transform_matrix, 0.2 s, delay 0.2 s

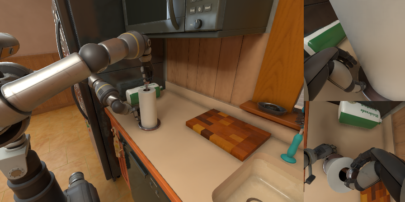R 668 -47 1192, -28 -39 -88, 59 65 -47, 31, tips 13 19 105, 18 61 106, 3 63 106, -11 56 102, -23 58 92. L 642 9 940, 37 -13 -92, -72 -67 -19, 46, tips 13 -10 104, 18 -68 106, 3 -69 105, -10 -69 102, -23 -71 91. Camera 294 -716 1440, 47 77 -43, 84 -54 -6
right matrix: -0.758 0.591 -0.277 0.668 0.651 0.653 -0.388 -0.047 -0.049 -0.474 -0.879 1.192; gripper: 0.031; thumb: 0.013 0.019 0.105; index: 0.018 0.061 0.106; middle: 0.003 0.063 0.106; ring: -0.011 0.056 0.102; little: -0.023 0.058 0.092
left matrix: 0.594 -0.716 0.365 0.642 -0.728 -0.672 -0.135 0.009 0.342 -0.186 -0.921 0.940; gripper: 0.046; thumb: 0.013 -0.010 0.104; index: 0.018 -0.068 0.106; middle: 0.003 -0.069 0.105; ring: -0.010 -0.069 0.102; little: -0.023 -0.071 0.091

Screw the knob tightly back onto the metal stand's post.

right matrix: -0.803 0.542 -0.248 0.668 0.594 0.694 -0.407 -0.047 -0.049 -0.474 -0.879 1.191; gripper: 0.037; thumb: 0.013 0.015 0.105; index: 0.018 0.065 0.105; middle: 0.003 0.067 0.105; ring: -0.011 0.061 0.102; little: -0.023 0.062 0.092
left matrix: 0.594 -0.716 0.365 0.642 -0.729 -0.672 -0.130 0.010 0.338 -0.189 -0.922 0.937; gripper: 0.048; thumb: 0.011 -0.008 0.105; middle: 0.003 -0.068 0.105; ring: -0.010 -0.068 0.102; little: -0.023 -0.071 0.092
